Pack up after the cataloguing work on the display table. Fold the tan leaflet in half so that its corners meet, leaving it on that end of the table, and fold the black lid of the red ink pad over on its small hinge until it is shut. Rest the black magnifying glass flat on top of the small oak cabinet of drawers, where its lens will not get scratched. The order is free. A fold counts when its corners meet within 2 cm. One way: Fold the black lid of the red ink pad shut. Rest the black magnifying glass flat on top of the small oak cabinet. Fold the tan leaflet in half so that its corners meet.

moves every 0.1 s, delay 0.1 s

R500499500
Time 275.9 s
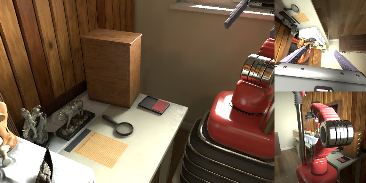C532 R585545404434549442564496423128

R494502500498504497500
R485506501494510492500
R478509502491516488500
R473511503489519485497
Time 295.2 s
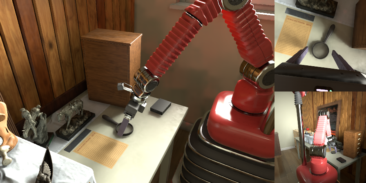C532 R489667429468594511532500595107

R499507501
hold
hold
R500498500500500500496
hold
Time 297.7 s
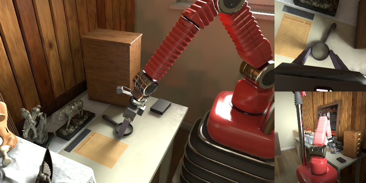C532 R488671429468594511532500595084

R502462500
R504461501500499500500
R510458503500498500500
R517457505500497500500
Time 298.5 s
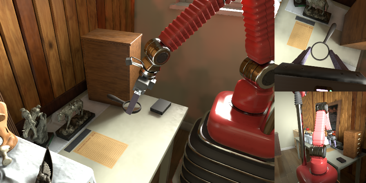C532 R498638432466594509526500597084

R529453509500495499500
R529453510500495499500
R529453510500495500500
R528453511500495500500
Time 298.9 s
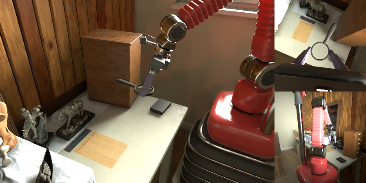C532 R511617436466594506519501598084

R527452512501495499500
R526451512501495499500
R526451512500495500500
R526452513500495500500
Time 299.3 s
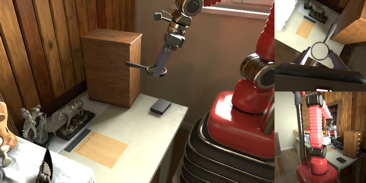C532 R523597440466594504511500599084

R525452514500495499500
R524453513500495499500
R520461511501496500500
R514471508501498500500
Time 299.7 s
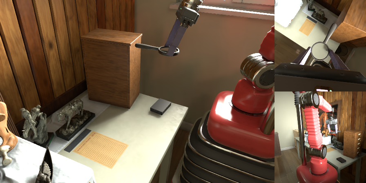C532 R534577446466594500503501600084

R507484505
R502494502
R500498501500500500500
hold
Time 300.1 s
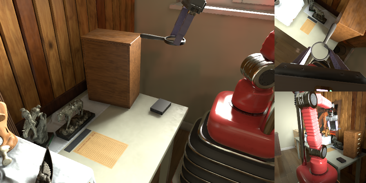C532 R538569448466594500501500600084

hold
R488499510
R477499521
R469500529
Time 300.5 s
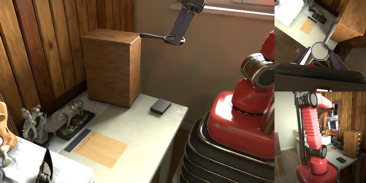C532 R536569450466594500501500600084

R465499532
R462500534
R462500535
R463500535
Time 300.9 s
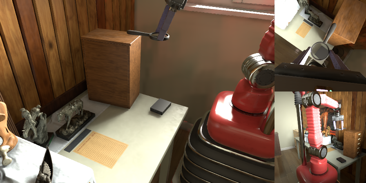C532 R522570464467594500501500600084

R463499534
R463499534
R463499534
R463499535500500501500
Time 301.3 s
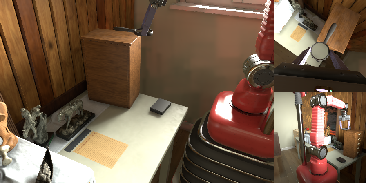C532 R506570479467594500501500600084

R463500534
R465501532
R469502528
R480508518
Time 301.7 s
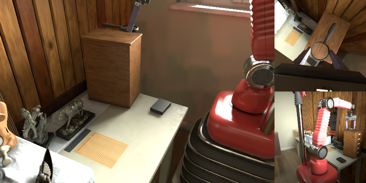C532 R490571494467594500501501600084

R491514508
R498515502
R500513501
R501510500
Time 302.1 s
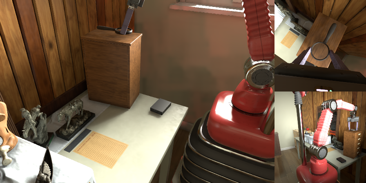C532 R485577499466594500501500600084

R501508499
R501504499
hold
hold
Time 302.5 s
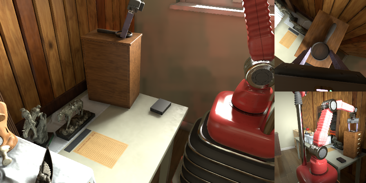C532 R485580499465594501501500600084

R500502500500500499520
hold
hold
hold
hold
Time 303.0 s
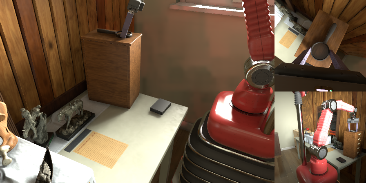C532 R485580499466594501501500600087

hold
hold
hold
R502494499
R503482499
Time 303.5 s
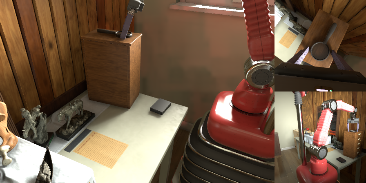C532 R485580499466594501501500600103

R505473499
R507472497
R513477490500500500508
R522483480
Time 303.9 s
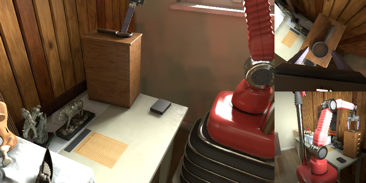C532 R486572499466594501501500600104

R530488472500500500516
R534491468
R531493470500499500520
R524495476
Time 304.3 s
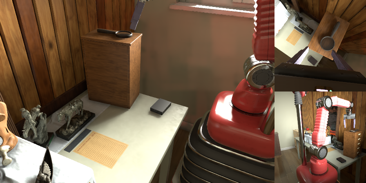C532 R498566488466594501501500600108

R515497485
R507498494
hold
hold
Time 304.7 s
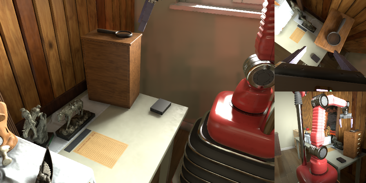C532 R505565481466594501500499600124

hold
R495505486499502499500
R490511472500504499500
R486516462500505499500
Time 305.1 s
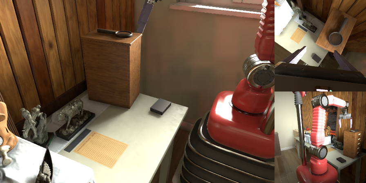C532 R503567477467594500502500600124

R484517458500505499503
R483518456500505498500
R484518455499505498504
R484518455499505499500
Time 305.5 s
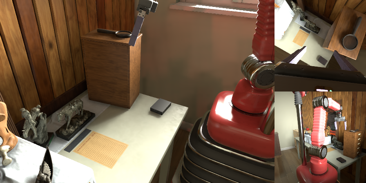C532 R496575458469595503510500599124

R483518455500505499500
R483518455500505499500
R483518455499505499500
R484518455499505500500
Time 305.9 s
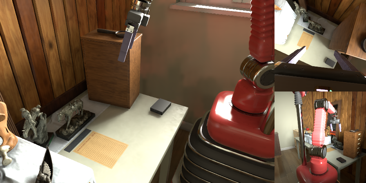C532 R489583439471596506518499598128

R483518455500505500500
R483518455500504500500
R483519457500504500500
R483521461500504500500
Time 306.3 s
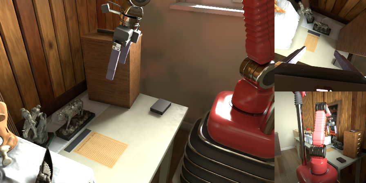C532 R481592419473596508525499597128

R483524466500504500500
R483528472499504501500
R482531477499504501500
R482535484500504501500
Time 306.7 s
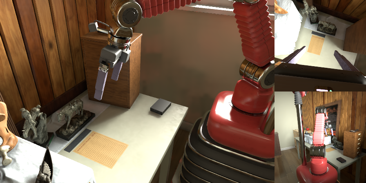C532 R474603405473596510532499595128

R482539490500504501500
R482541496500504501500
R482544501500504501500
R481546504500504501500
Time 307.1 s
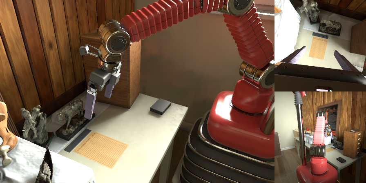C532 R466621402474596512538499593128

R481547505500503502500
R482547505500503502500
R483545505500503501500
R485537504500503501500
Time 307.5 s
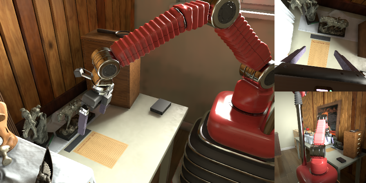C532 R458642404473595513543499591128

R489526503
R495513501499501501500
hold
hold
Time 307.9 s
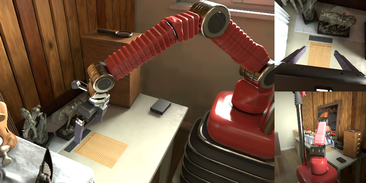C532 R454652405473595513545500589128

hold
R497513503
R493527506
R492532507499501501500
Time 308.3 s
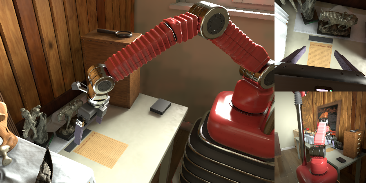C532 R453656406473595513545500589128

R494527505
R496521504
R496515502
R497513502
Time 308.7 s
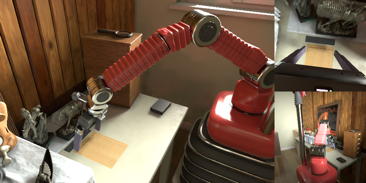C532 R450667408472595513546502589128

R498511501
R498506500
hold
R500500500
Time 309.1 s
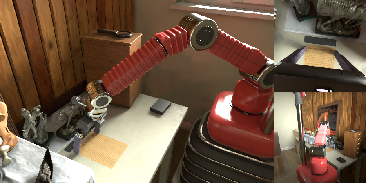C532 R449671408472595513546501589128

hold
hold
R500501500
R500503500
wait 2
R501503500499499500490
R500503500499499500490
R500503500499500500490
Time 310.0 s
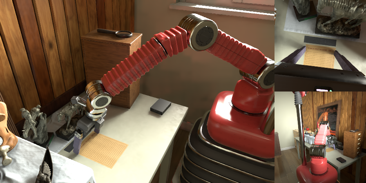C532 R449671408472595513545501589128

hold
hold
R501503500499500501490
R501503500499500501490
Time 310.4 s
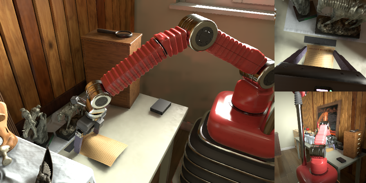C532 R449671409472595513545501589114

R501503499499500500490
R500503499499500500490
R500503499499500500490
hold
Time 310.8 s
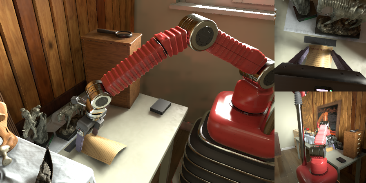C532 R449671409472595513545501589095

hold
R501502500499500500490
R501499500499500500490
R501498500499500500490
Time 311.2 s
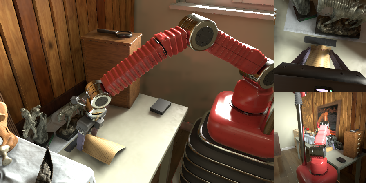C532 R449671409472595513545501589084

R501497500500500501490
R500497500500500501490
R500497499500500500490
R500498500500500500490
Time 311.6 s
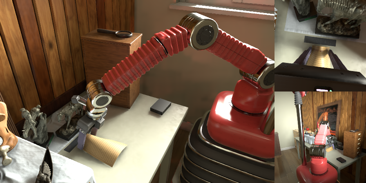C532 R449671409472595513545502589074

R500498500500500500490
R500498500500500500490
R500499500500500500490
R501499500500500500490
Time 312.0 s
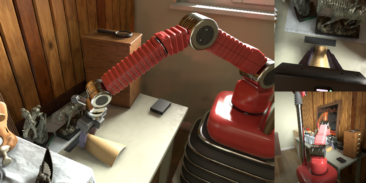C532 R449670409472595513545501589054

R501499500500500500490
R500499500500500500490
R500499500500500500490
R500499500500500500490
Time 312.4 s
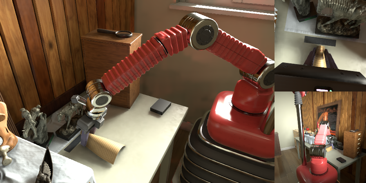C532 R449671409472595513545501589034

R500499500500500500490
R500499500500500500494
hold
hold
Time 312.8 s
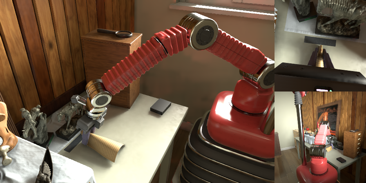C532 R449671409472595513545501589021

hold
R501499500500500500540
R501499499500500500540
R500499499500500500540
R500499500500500500540
R500499500500500500540
R500499500500500500540
R500499500500500500540
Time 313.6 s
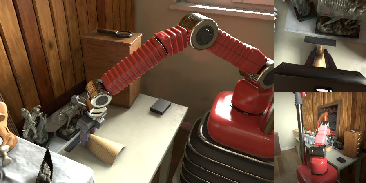C532 R449671408472595513545501589038

R500498500500500500540
R500498500500500500540
R501499500500500500540
R501499500500500500540
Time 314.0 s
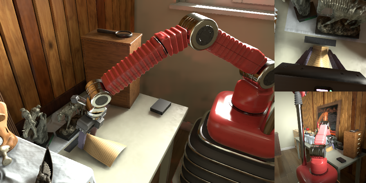C532 R449670408472595513545501589074

R500499500500500500533
hold
hold
hold
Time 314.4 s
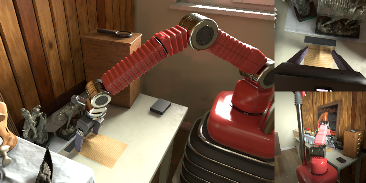C532 R449671408472595513545501589110

hold
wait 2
R510490495500500500512
R521482490
R532485484
